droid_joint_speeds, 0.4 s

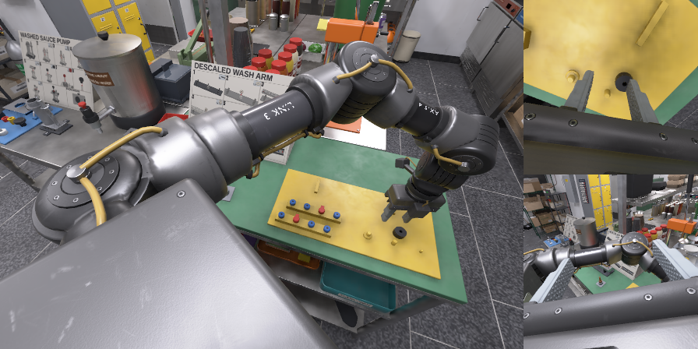R joints 112 38 -55 142 -40 -10 -47, 325 11 580, 20 97 -10, 97 -19 15, 110. L joints 95 1 -116 69 -68 12 25, 594 73 71, 2 3 -100, 72 -70 -1, 47. Torso joints 812. Base. Head 50 49. Camera 101 59 625, 42 50 -75, 76 -64 0

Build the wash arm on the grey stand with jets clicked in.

[0.00, 0.00, 0.00, 0.00, 0.00, 0.00, 0.00, 0.00, -0.09, -0.20, -0.03, -0.38, 0.01, 0.15, -0.08, 0.57, 0.000, 0.000, 0.000, 0.000, 0.00, 0.00]
